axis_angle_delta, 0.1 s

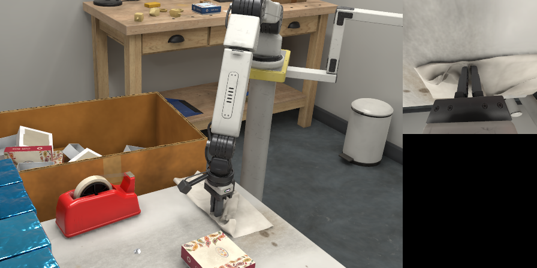R 587 -38 764, -2 -3 -100, -67 -74 4, 6. Camera 1634 124 1497, -88 -18 -44, -22 97 5

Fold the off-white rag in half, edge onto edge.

position: 0.1 0.4 -0.4; rotation: -0.45 0.89 0.00 0.7; gripper: 0.1
